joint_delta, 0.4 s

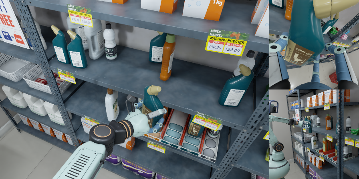R joints -6 -31 132 93 -29 4, 420 -83 508, 87 -40 -27, -41 -91 1, 73, tips 0 -79 146, 19 20 148, -18 21 147. Torso joints 313. Base. Camera -39 -195 1071, 66 30 -69, 41 -91 0

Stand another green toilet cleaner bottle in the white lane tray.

R569564529235577760485t500534505i494478494m507478494 B500500500
